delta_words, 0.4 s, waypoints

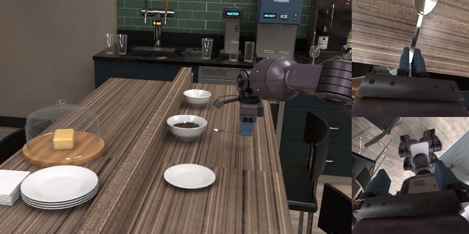R 684 360 1461, 0 100 0, 81 0 59, 94. L 243 495 1267, 0 100 0, 13 0 99, 9. Camera 552, 1 34 94, 100 -2 0

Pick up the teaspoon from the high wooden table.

R left 1 down 1 away 1 tipaway 0 L left 33 up 56 away 2 tipnear 1 cw 13 tipright 2 close 9
